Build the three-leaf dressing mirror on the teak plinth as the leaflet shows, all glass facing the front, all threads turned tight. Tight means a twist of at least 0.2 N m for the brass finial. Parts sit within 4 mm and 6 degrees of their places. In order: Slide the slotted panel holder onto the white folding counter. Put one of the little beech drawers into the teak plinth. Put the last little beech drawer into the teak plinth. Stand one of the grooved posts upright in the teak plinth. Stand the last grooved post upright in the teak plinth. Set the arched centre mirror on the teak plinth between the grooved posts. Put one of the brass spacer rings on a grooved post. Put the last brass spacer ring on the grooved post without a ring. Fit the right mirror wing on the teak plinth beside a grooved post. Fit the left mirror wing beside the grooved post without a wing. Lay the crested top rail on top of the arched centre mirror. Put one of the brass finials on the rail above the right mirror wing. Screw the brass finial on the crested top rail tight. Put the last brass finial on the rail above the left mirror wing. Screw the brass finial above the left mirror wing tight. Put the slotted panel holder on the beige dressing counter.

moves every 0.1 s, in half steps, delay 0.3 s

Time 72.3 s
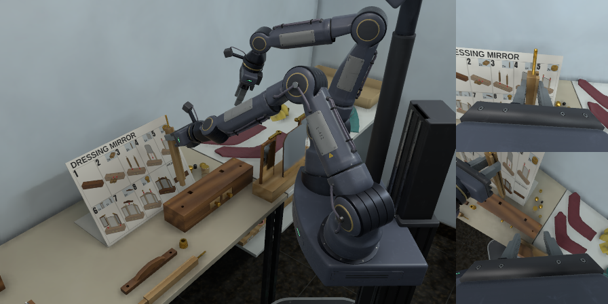C533 R506656575468594513504488599048e596583541 L448680555431543558564500577021e547609496

L517512486
L520504482498500498500
L520496482496500496500
L522494480493500495500
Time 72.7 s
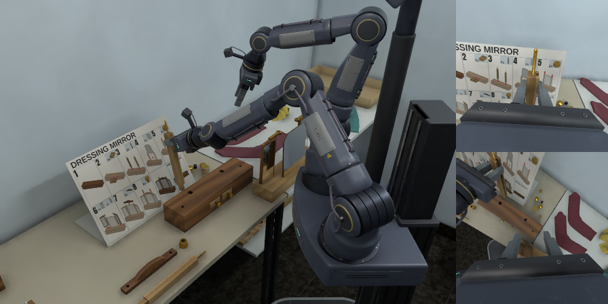C533 R506656575468594513504488599048e596583541 L448685556431542558564500577021e547612500

L524496480493500495500
L522496480495500494500
L522498480493500493500
L522496482
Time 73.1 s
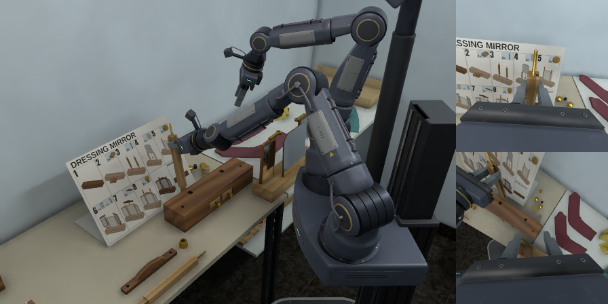C533 R506656575468594513504488599048e596583541 L452685552431545557564500577022e549610499

L520496482495500494500
L513488489
L506478495
L502470500
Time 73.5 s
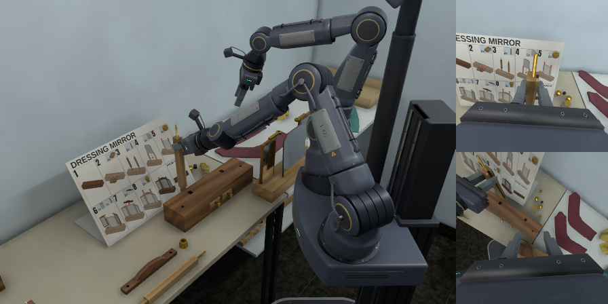C533 R506656575468594513504488599048e596583541 L456685549433548556564500577022e551606496

L504470498
L511478489
L520488482e515484489
L528496477e520488494
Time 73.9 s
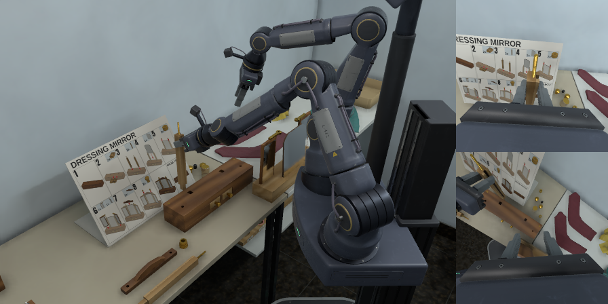C533 R506656575468594513504488599048e596583541 L457680548434550555564500577021e551601490

L528500475e522490498
L524504480e518496504
L517508486e513500507
L509506493
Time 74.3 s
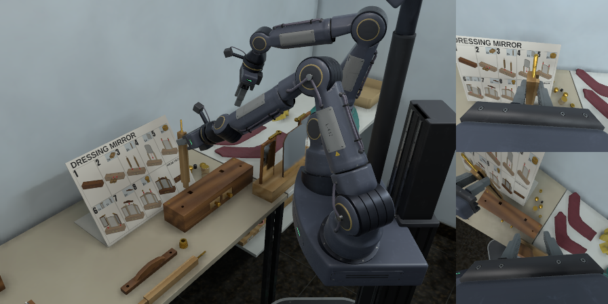C533 R506656575468594513504488599048e596583541 L460679545434550555564500577021e554598488

hold
hold
hold
hold
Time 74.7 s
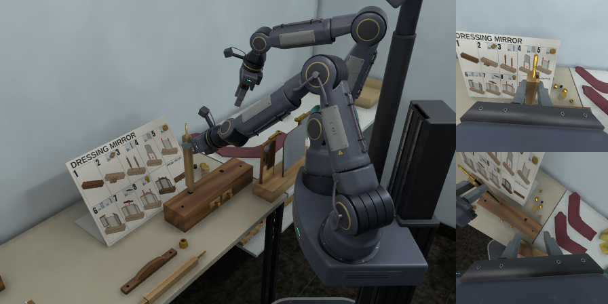C533 R506656575468594513504488599048e596583541 L464680542434550555564500577021e557598489

L504500498
L504502496502498502500
L504506496502498504500e519514530
L504506498e519516532
L504508498500498502500e512514523
L504510498e503510514
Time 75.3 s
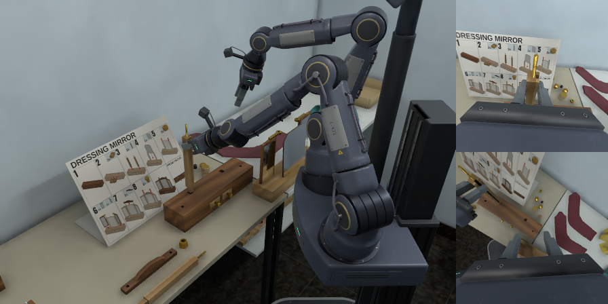C533 R506656575468594513504488599048e596583541 L464681542433550555564500577021e558599490

L502510498e499510510
L502510498e499508510
L502510498e499508510
L502508498e499508510
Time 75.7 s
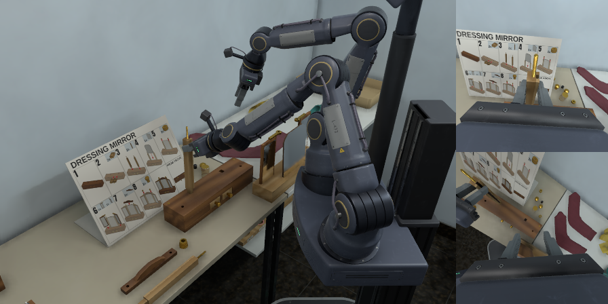C533 R506656575468594513504488599048e596583541 L464683542432549555563501578021e560601495

L502508498
L502508498
L502510498
L502510498
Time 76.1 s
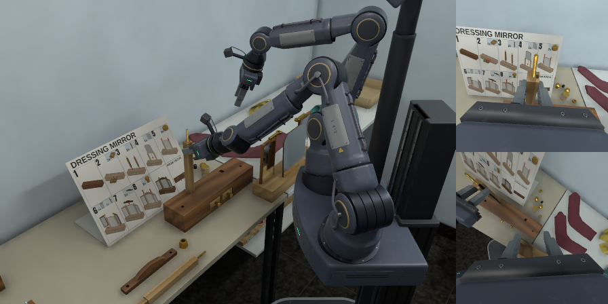C533 R506656575468594513504488599048e596583541 L464685542432549555563501578021e560604498

L502506498
L502498498
hold
hold
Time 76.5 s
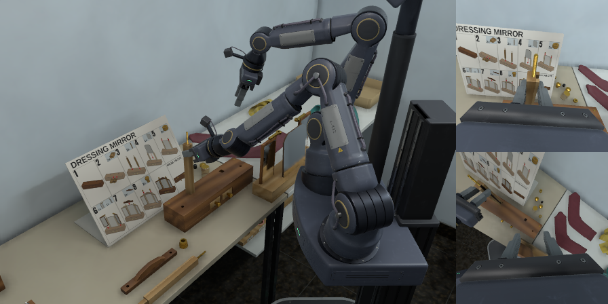C533 R506656575468594513504488599048e596583541 L464687542432549555563501578021e560605499

hold
hold
hold
L504498498500500500517
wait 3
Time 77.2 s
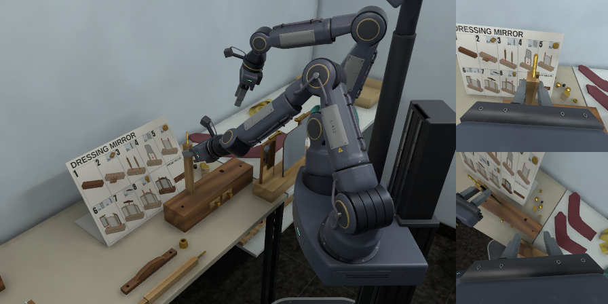C533 R506656575468594513504488599048e596583541 L464687542432549555563501578021e560605499

hold
hold
hold
hold
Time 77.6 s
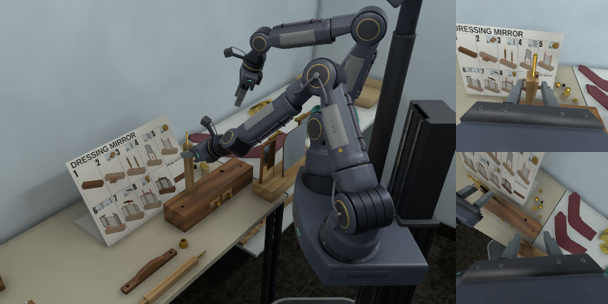C533 R506656575468594513504488599048e596583541 L464687542432549555563501578038e560605499

hold
hold
hold
L502498496
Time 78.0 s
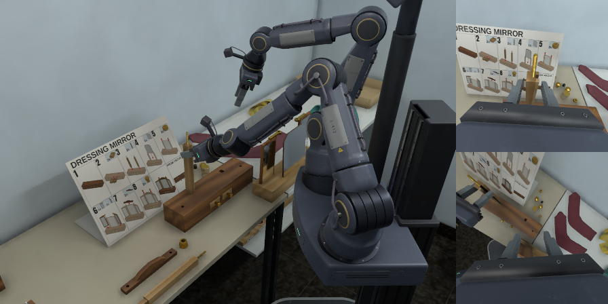C533 R506656575468594513504488599048e596583541 L464687542432549555563501578038e560605499

hold
hold
hold
hold
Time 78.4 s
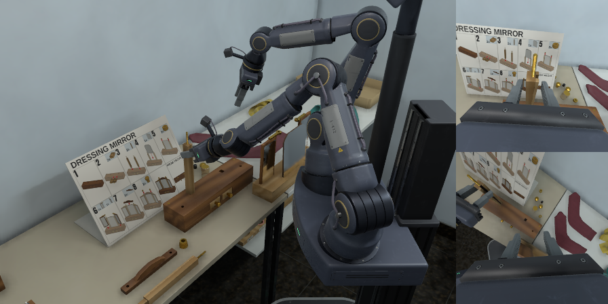C533 R506656575468594513504488599048e596583541 L464687541432549555563501578038e560605499

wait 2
L521484484
L541476468504500496510
L556492459514498473500
L560518456521498448500
L552528459524498437500
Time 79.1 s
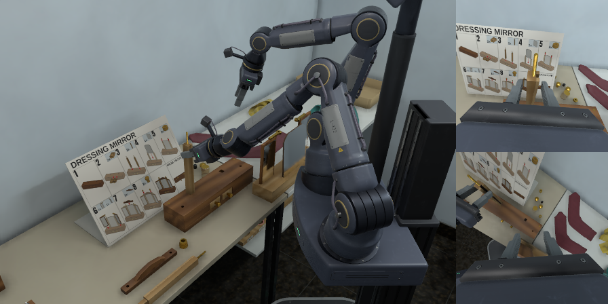C533 R506656575468594513504488599048e596583541 L465686540432549555563501578038e561603498

L547528466523500440500
L538520472515504450500e406500354
L524512478509510463500e432512392
L514508479503512470500e460512441
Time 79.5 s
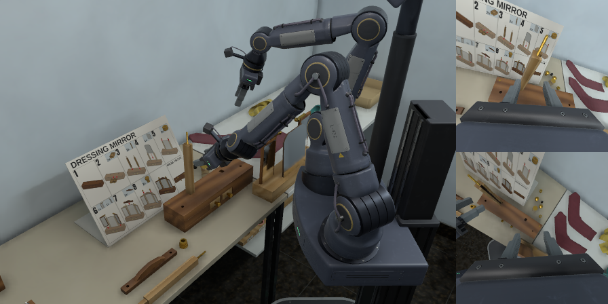C533 R506656575468594513504488599048e596583541 L478689531452561562555466576048e547591467

L512514475497516472500
L507516469491528471500
L504520457481546466500
L497522444471560467500
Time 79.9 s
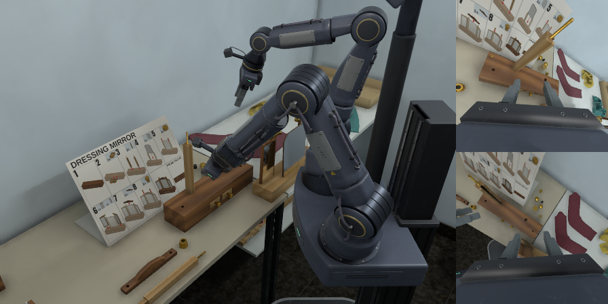C533 R506656574468594513504488599048e596583541 L483692527471567568549449571048e538593453

L492524434467566473500
L489526427466570481500
L489530427467572491500e450560543
L490536431470572505500e468548543
